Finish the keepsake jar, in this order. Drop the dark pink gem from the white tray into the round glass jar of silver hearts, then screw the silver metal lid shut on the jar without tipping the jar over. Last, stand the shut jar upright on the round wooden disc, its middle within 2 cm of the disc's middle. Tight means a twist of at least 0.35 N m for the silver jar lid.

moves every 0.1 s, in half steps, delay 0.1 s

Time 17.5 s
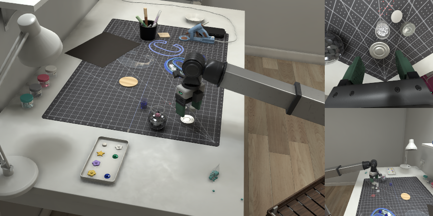C536 R538717546500600500577500564068e563673540

R504536502
R502538501
R502532501
R502524501
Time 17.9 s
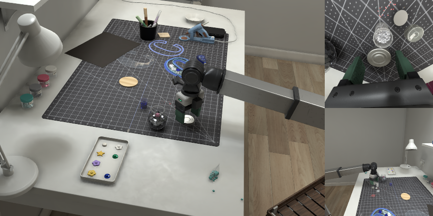C536 R539726546500600500577500564068e563680540

R501512503
hold
R502498501
R502498501500500500460
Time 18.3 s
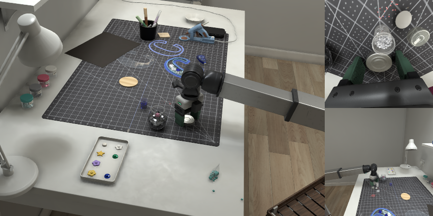C536 R539728546500600500577500564068e563683540

R502498501500500500460
R501496503500500500460
R502496501500500500490
R502496501500500500490
